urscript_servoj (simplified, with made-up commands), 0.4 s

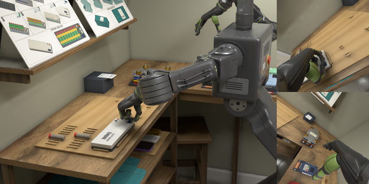R joints -40 75 91 136 98 -102 32, 266 -381 266, 0 0 -100, 100 0 0, 96, tips 15 -12 123, 21 106 124, 4 106 125, -13 107 122, -28 104 102. L joints 88 70 -107 137 37 -70 85, 394 245 32, 1 -1 -100, -100 -9 -1, 0, tips 17 -41 105, 22 -49 106, 6 -45 63, -10 -42 56, -22 -41 52. Torso joints 347. Base. Camera -308 1585 721, 41 -84 -35, -90 -43 -3
right: servoj([-0.6949, 1.3158, 1.5950, 2.3758, 1.7124, -1.7844, 0.5650])
right: rq_move(0)
right: set_thumb([0.015, -0.012, 0.123])
right: set_index([0.021, 0.106, 0.124])
right: set_middle([0.004, 0.106, 0.125])
right: set_ring([-0.013, 0.107, 0.122])
right: set_little([-0.028, 0.104, 0.102])
left: servoj([1.5348, 1.2240, -1.8739, 2.3876, 0.6459, -1.2152, 1.4805])
left: rq_move(255)
left: set_thumb([0.017, -0.041, 0.105])
left: set_index([0.022, -0.049, 0.106])
left: set_middle([0.006, -0.045, 0.063])
left: set_ring([-0.010, -0.042, 0.056])
left: set_little([-0.022, -0.041, 0.052])
set_torso([0.347])
set_base([0.000, 0.000, 0.0000])

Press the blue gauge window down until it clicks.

right: servoj([-0.6907, 1.3213, 1.6013, 2.3723, 1.7189, -1.7913, 0.5679])
left: servoj([1.7060, 1.2969, -1.8578, 2.4317, 0.8396, -1.2547, 1.3684])
left: set_thumb([0.018, -0.035, 0.107])
left: set_index([0.019, -0.056, 0.107])
left: set_middle([0.006, -0.044, 0.069])
left: set_ring([-0.010, -0.043, 0.059])
left: set_little([-0.022, -0.042, 0.054])
set_torso([0.345])
set_base([0.000, 0.000, 0.0003])
